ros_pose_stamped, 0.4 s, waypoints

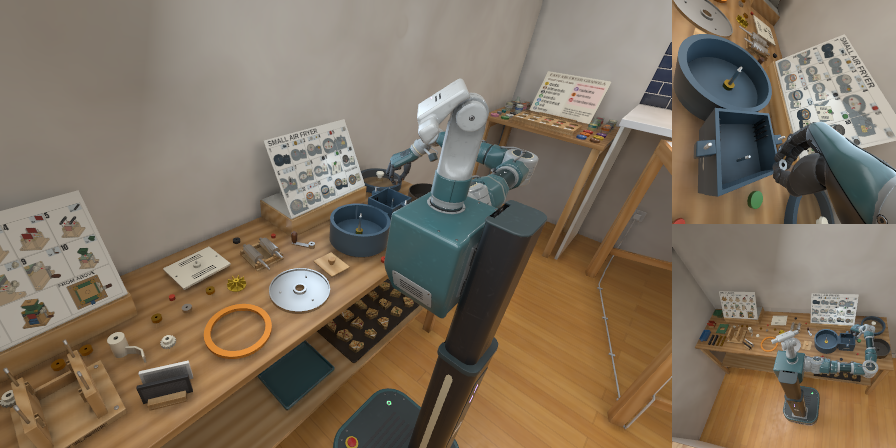R 479 -456 180, 14 -12 -98, 66 75 0, 6, tips 15 38 124, 24 59 125, 5 57 125, -10 43 56, -22 42 51. Base. Camera -238 648 815, 57 -61 -55, -70 -71 5
pose: {position: {x: 0.4792, y: -0.4560, z: 0.1798}, orientation: {x: 0.352, y: 0.932, z: -0.033, w: 0.085}}
gripper: {position: 0.0056}
thumb: {thumb_x: 0.0153, thumb_y: 0.0378, thumb_z: 0.1242}
index: {index_x: 0.0236, index_y: 0.0593, index_z: 0.1249}
middle: {middle_x: 0.0054, middle_y: 0.0575, middle_z: 0.1251}
ring: {ring_x: -0.0100, ring_y: 0.0430, ring_z: 0.0558}
little: {little_x: -0.0219, little_y: 0.0421, little_z: 0.0508}
base: {forward: 0.0000, left: 0.0000, turn_left: 0.000}

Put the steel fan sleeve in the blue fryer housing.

pose: {position: {x: 0.4622, y: -0.4306, z: 0.1478}, orientation: {x: 0.339, y: 0.937, z: -0.028, w: 0.081}}
gripper: {position: 0.0000}
thumb: {thumb_x: 0.0153, thumb_y: 0.0478, thumb_z: 0.1202}
index: {index_x: 0.0226, index_y: 0.0534, index_z: 0.1229}
middle: {middle_x: 0.0064, middle_y: 0.0514, middle_z: 0.1221}
ring: {ring_x: -0.0102, ring_y: 0.0428, ring_z: 0.0558}
little: {little_x: -0.0215, little_y: 0.0418, little_z: 0.0509}
base: {forward: -0.0006, left: -0.0004, turn_left: 0.000}
